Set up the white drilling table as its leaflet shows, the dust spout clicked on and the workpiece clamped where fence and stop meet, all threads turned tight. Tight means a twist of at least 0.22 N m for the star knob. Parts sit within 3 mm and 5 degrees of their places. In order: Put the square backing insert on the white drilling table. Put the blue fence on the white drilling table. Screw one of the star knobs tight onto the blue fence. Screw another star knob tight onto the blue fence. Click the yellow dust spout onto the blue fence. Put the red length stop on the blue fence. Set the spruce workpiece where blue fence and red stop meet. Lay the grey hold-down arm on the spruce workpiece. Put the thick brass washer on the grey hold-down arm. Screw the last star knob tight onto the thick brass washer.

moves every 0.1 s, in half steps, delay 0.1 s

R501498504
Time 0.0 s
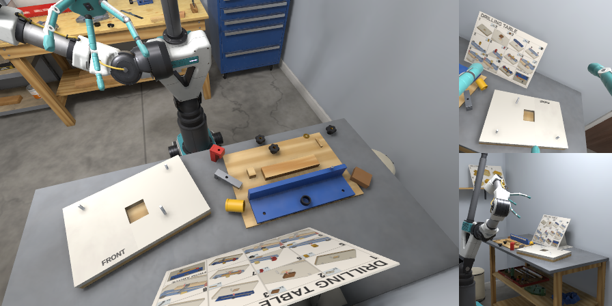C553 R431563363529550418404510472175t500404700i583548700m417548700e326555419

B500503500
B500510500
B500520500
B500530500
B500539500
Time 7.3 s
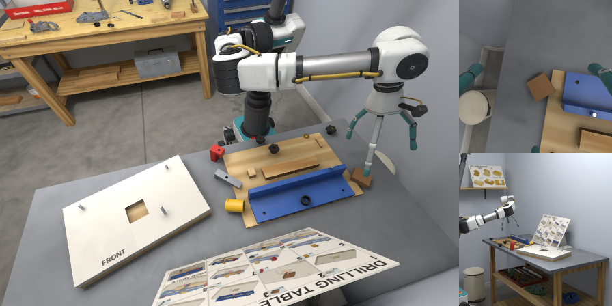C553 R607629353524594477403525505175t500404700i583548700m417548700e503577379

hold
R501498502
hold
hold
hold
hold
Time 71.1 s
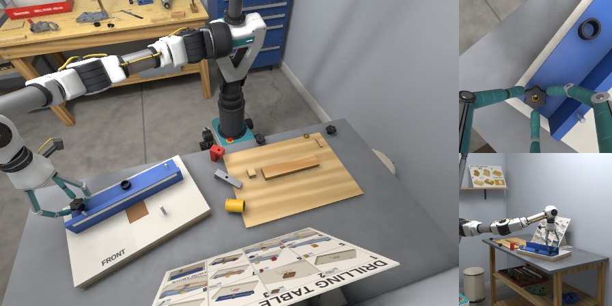C553 R389642317500600500580500440039t500474699i522513699m477513700e391595404

R503496503500348500500
R501498504500348500500
R501498504498348501500
R501498504498348501500
R501496504500348500500
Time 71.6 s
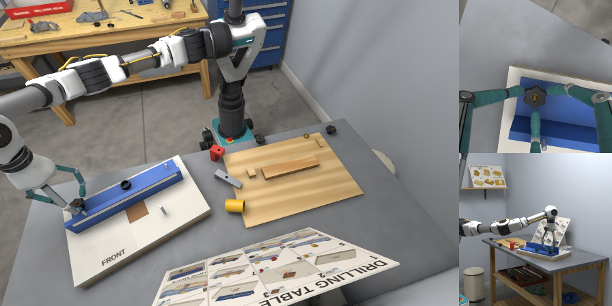C553 R389642317500600500590500544040t500473699i523513700m477513700e391596404

R501496504500348500500
R503496503500348500500e507494494
R501496504500348500500
R501496504500348500500
R503496503500348500500
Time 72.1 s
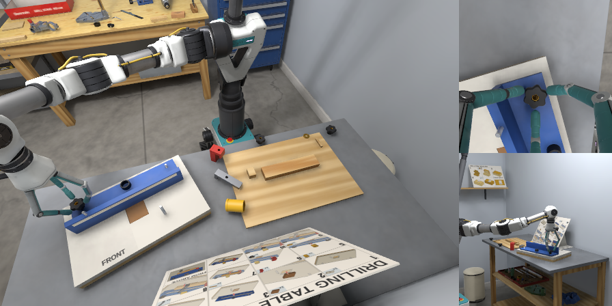C553 R389642317500600500503500600040t500473699i523513700m477513700e391595404

R503498503500350500500
R501498504500350500500
R501496504499348498500
R501496504499348498500
R501496504499348498500
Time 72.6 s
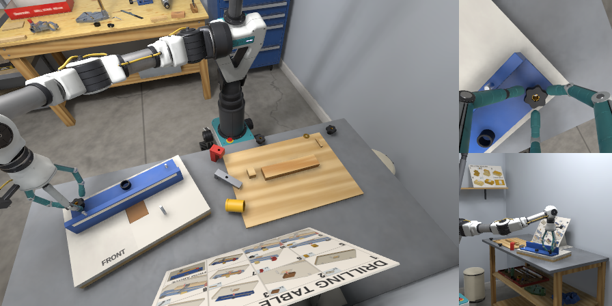C553 R389642317500600500413500549040t500473699i523513700m477513700e391595404

R501498504500348500500
R501500504500348500500e505498496
R503504503500370500500t500505500i496498500m505497500
R503506503500416500500
R501506504t500505500i496498500m505497500
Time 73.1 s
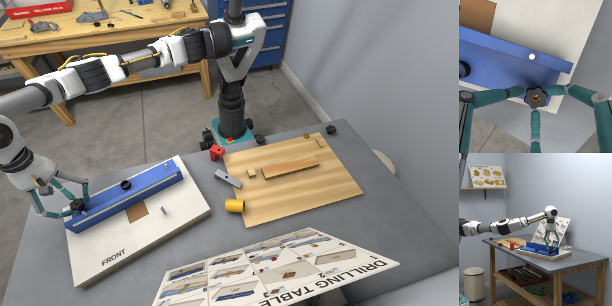C553 R389643317500600500413500450034t500477699i521512699m480512700e391595404

Rt500502499i497498499m504498498
R501500504500518500500t500505498i492495497m509495497
R503500503500566500500t500509497i487493496m513493495
R503498503498610501500t500507498i490495497m511494497
R503498503498638501500m510494497
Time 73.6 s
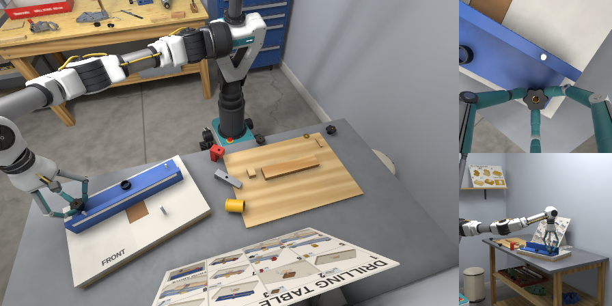C553 R389644317500600500412500452029t500479699i519510699m482511699e390595404

R501498504500648500500m509493497
R501498502500650500500
R501498502500650500500t500507498i488495496m510492496e508496491
R503498503500652500500i489496497m509493497
R501498504498652501500
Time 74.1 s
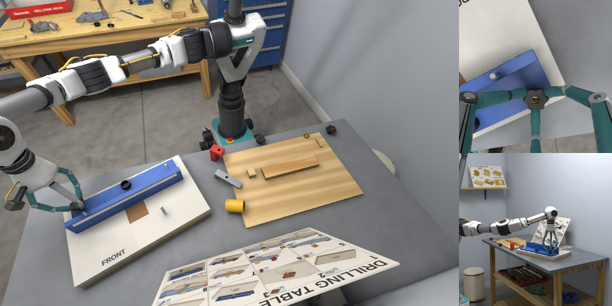C553 R389644317500600500419500559029t500479699i519510699m482510699e391595404

R501498504498652501500
R501498504500652500500
R503498503500652500500
R503498503500652500500
R503498503500650500500t500508498i488495496m511493496
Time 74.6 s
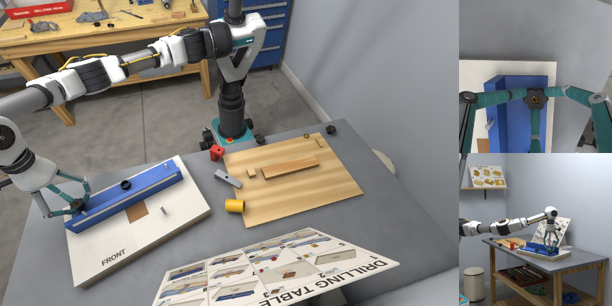C553 R389644317500600500515500599029t500479698i519510699m482510699e390596404

R503498503500650500500t500509498i486494496m513492496
R503498503500650500500t500511497i485493495m514491495e505496496
R503498503500652500500
R501498504500652500500
R501498504500652500500
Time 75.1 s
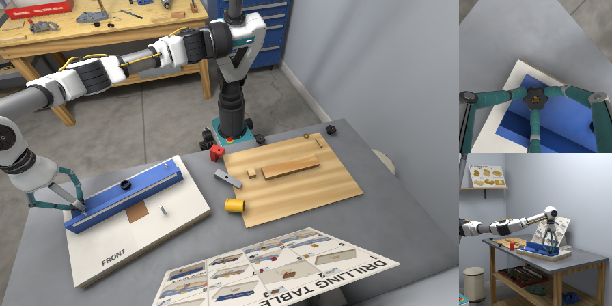C553 R389644317500600500590500543029t500479699i519510699m482510699e390596404

R503498503500652500500
R503498503500652500500
R503498503500650500500
R503498503500650500500
R503498503500650500500
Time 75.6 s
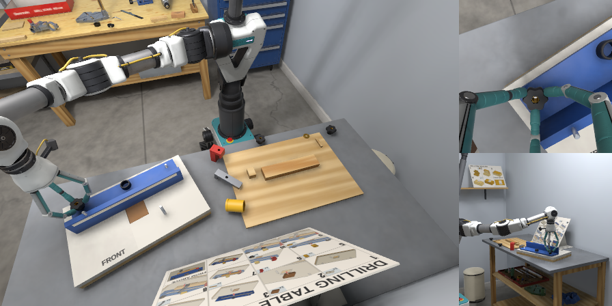C553 R389644317500600500573500431029t500479699i518510699m482510699e390597404

R503498503500630500500
R503498503500584500500
hold
R503498503500514500500
hold
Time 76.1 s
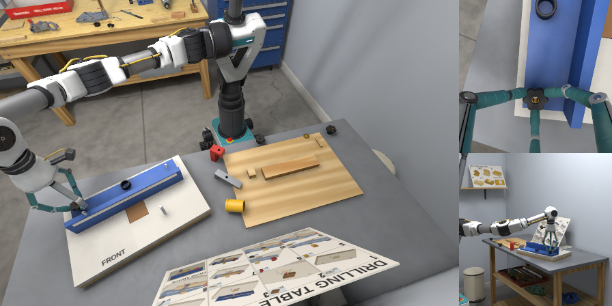C553 R389644317500600500513500401029t500479699i518510699m481510699e391597404

hold
Rt500508498i489495497m512493497
R501496504t500503499i496498499m505497499
Rt500499500i501500500m499500500
Rt500499500i501501500m499500500
Rt500498500i501501500m499501500
Rt500498500i502501500m498501500
R503496503t500498500
Rm498501500
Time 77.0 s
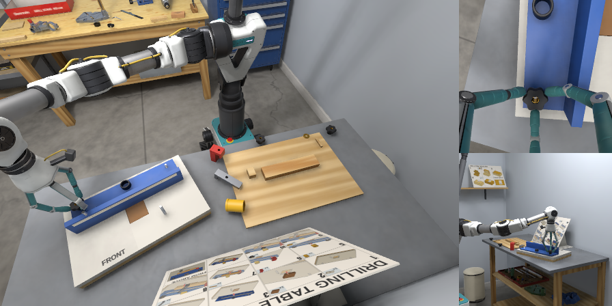C553 R389644317500600500512501401037t500475699i521512699m477512699e391597404

Rt500499500i502501500m499501500
R501492504t500498501m499501500
R501488504498494501500
R501486504498456501500m500501500
R501490504500410500500m500501500
R501492504500374500500i501500501
R503496503500356500500e506490492
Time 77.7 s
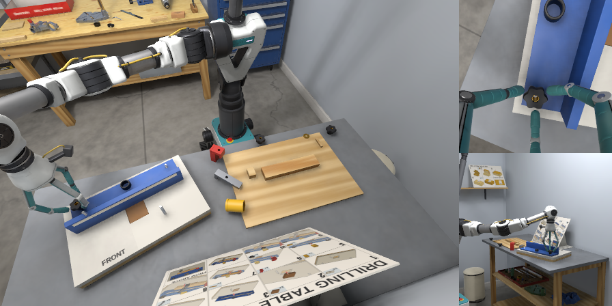C553 R389643317500600500541500409040t500473700i523513699m477513700e391596404

R503496503500350500500
R501496504500350500500
R501496504500350500500
R501498504500348500500
R503496503500348500500
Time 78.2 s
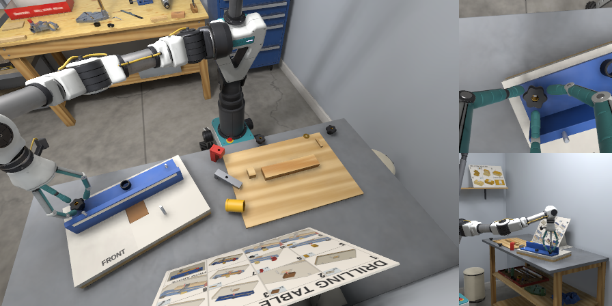C553 R389643317500600500598500481041t500473700i524513700m477513700e391595404

R503496503500348500500
R503496503500348500500
R501498504500348500500
R501498504500348500500
R501496504500348500500
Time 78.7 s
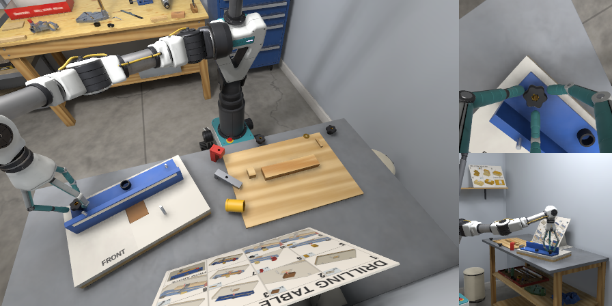C553 R389643317500600500553500585041t500473700i524513700m477513700e391596404

R501496504500348500500
R503496503500350500500
R503496503500350500500e505494496
R503496503499348498500
R501496504499348498500
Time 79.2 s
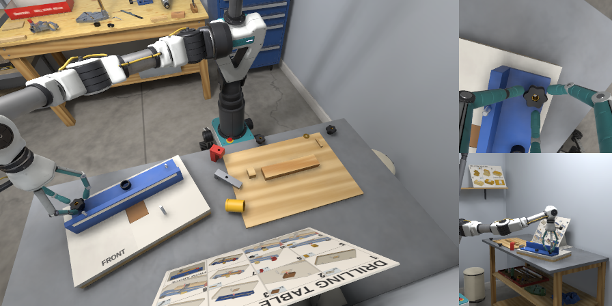C553 R389643317500600501459499591041t500473700i524513700m477513700e391595404

R499498504500348500500
R501496502500348500500
R503496503500348500500
R503498503500348500500
R501502504500354500500t500503500i497499500m502499500
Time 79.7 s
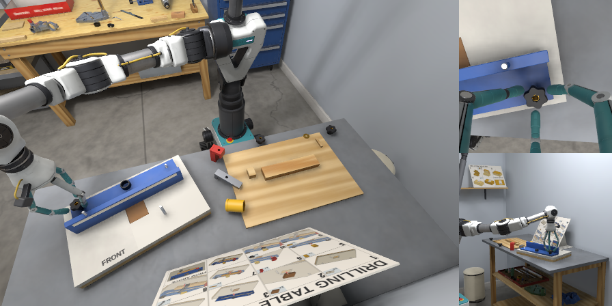C553 R389643317500600500400500505041t500473700i524513700m477513700e391595404

R501506504500392500500t500505500i495497500m504497500
R501508504t500505500i495497500m504497500
Rt500504500i496498500m504498500
R501502504500498500500t500504498i494497498m506497498
R501500504500542500500t500509497i488494496m511494496
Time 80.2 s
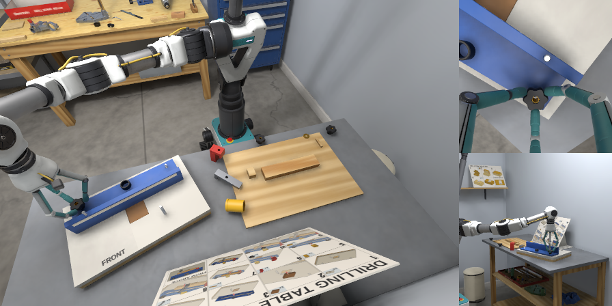C553 R389644317500600500420500440031t500478700i519511700m480511700e390596404

R501498504500590500500t500512496i484491494m516491494
R501498504500628500500e507496494
R503498503500644500500m514491495
R501498504498648501500
R501498504498650501500i484492494
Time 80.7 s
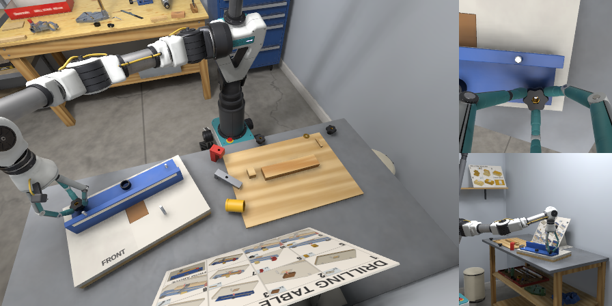C553 R389644317500600500400500508029t500480699i519510699m482511699e390595404

R501498504498650501500
R501498504500652500500
R501498504500652500500
R503498503500652500500
R503496503500652500500
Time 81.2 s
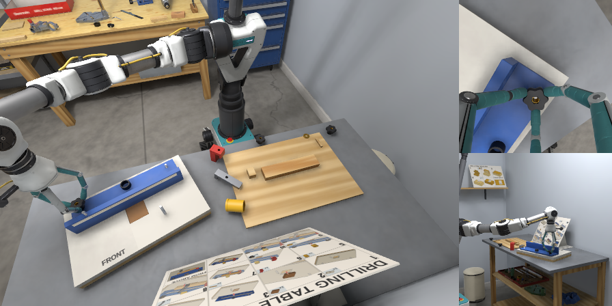C553 R389645317500600500450500587029t500480699i518510699m482511699e390596404

R503496503500652500500
R503498503500650500500i483493494m513490495e505494496
R503498503500650500500
R501496504500650500500
R503498503500652500500
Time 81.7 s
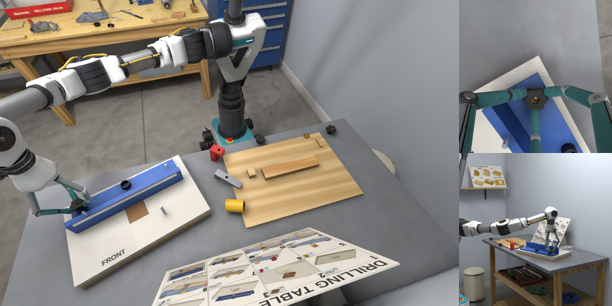C553 R389645317500600500563500578028t500479699i518510699m482510699e390595404

R503498503500652500500
R503498503500652500500
R503498503500652500500
R503496503500652500500
R503496503500650500500
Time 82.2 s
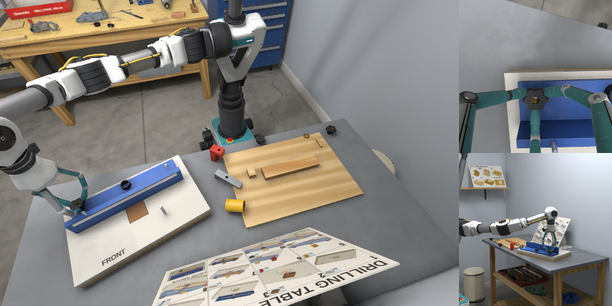C553 R389645317500600500600500491028t500479699i518510699m482510699e390596404

R503498503500650500500
R503498503500650500500
R503498503500646500500
R503496503500608500500i485493495
R501496504500562500500
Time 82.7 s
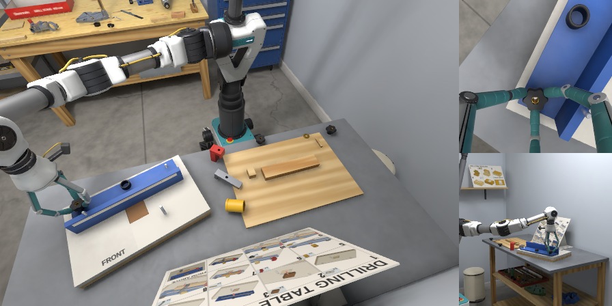C553 R389645317500600500540500408028t500479699i518510699m481510699e390597404

hold
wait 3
Rt500506499i492496498m508495498
Rt500501500i499500500m501499500
Rt500499500i501500500m499500500
R503496503t500498500i501501500m499501500
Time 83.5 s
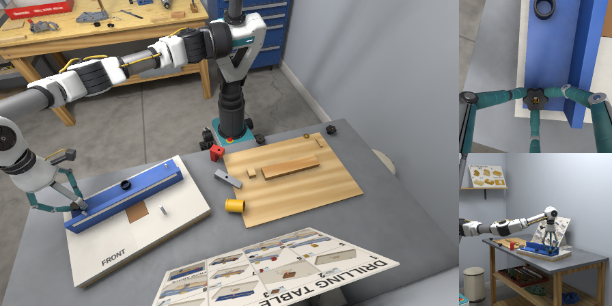C553 R389645317500600500514500401033t500477699i520511699m479511699e390597404

Rt500498500i501501500m498501500
Rt500498500i502501500
hold
Rt500498500i502501500m499501500
Rt500498500i502501500
Rm499501500
R501494502
R501490502t500499500
R501488504500478500500
R501488504500432500500
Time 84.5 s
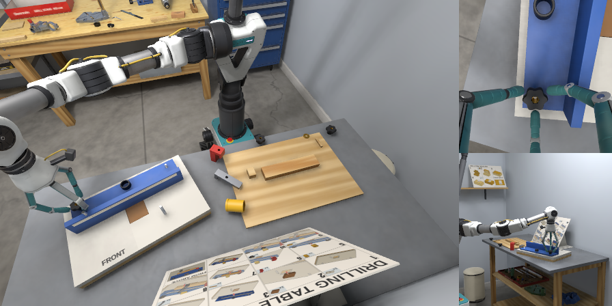C553 R389644317500600500514500401040t500473699i523513699m477513699e391597404

R501490504500390500500
R503494503500364500500e507490494
R503496503500354500500
R501496504500350500500
R501496504500348500500
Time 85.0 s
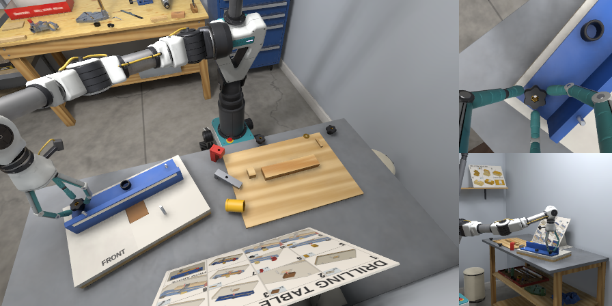C553 R389643317500600500582500443040t500473699i523513699m477513699e391595404

R501496504500348500500
R503496503500348500500
R503496503500348500500
R501498504500348500500
R501498504500348500500
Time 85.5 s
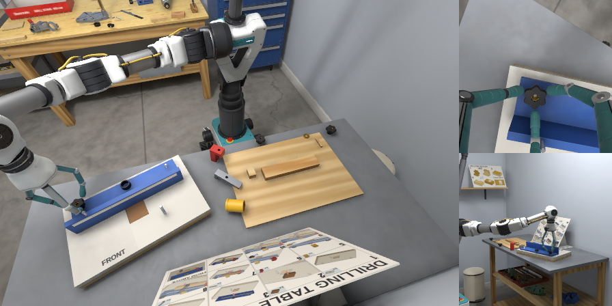C553 R389643317500600500588500547040t500473699i523513699m477513699e391595404

R501496504500348500500
R501496504499348498500
R503496503499348498500
R503496503500350500500
R503496503498350501500e503496497
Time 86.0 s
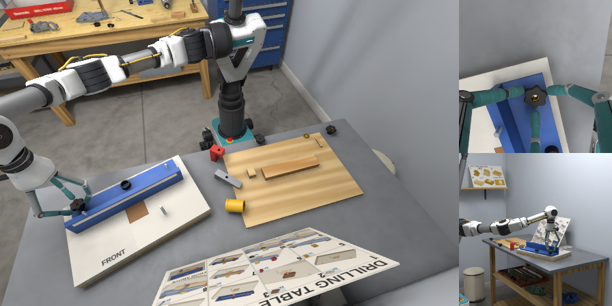C553 R389643317500600500499500600040t500473699i523513699m477513699e391596404

R501496504498348501500
R501496504500348500500
R501498504500348500500
R503498503500348500500
R501496504500348500500
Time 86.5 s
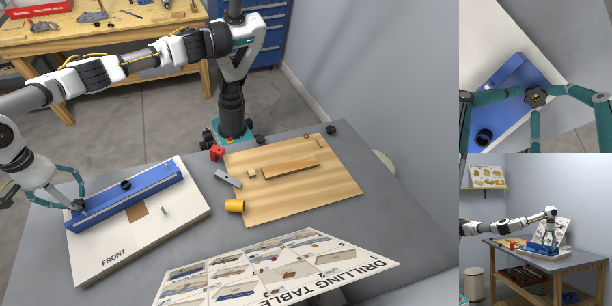C553 R389643317500600500411500546040t500473699i523513699m477513699e391595404

R501498504500348500500
R501500504500348500500
R501504504500370500500t500504500i496498500m504498500
R501506504500416500500
R501506504t500504500i496498500m504498500
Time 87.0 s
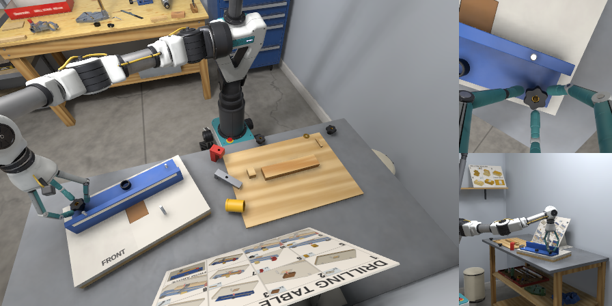C553 R389644317500600500412500453038t500474699i522513699m478512699e390596404

Rt500504500i497498500m503498500
R503500503500518500500t500501500i497498499m503498499
R503498503500566500500t500505498i491495497m509495497e507496494
R503498503500610500500t500510497i485492495m515492495
R503498503500638500500t500511497i484492495m515490495
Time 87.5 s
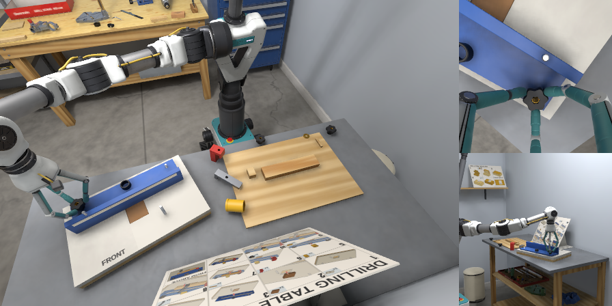C553 R389645317500600500410500456030t500479699i519510699m482511699e390596404

R503498503500648500500t500510497m514490495
R501496504500650500500
R501496504500650500500
R501496504498652501500i484493495
R503498503498652501500
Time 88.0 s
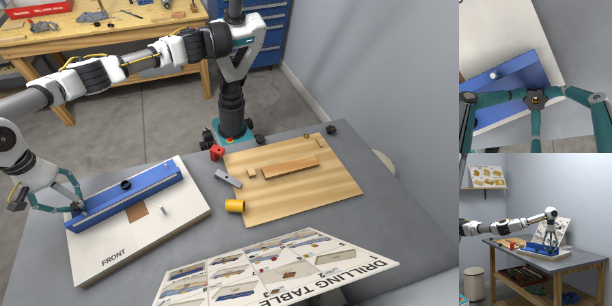C553 R389645317500600500412500547029t500479698i518510699m482511699e390596404

R503498503498652501500e504496493
R503496503500652500500
R501496504500652500500
R503496503500650500500
R503496503500650500500
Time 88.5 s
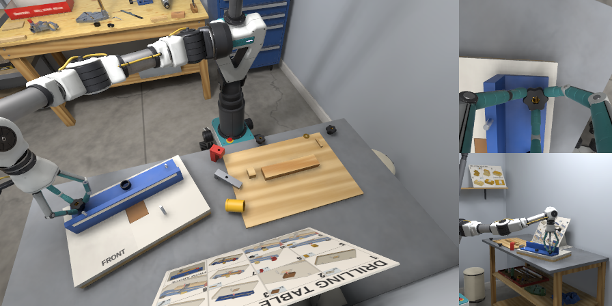C553 R389645317500600500512500599029t500479698i518510699m482511699e390596404

R503498503500652500500
R503498503500652500500
R503496503500652500500i483494494m513489495
R503496503500650500500
R503498503500650500500
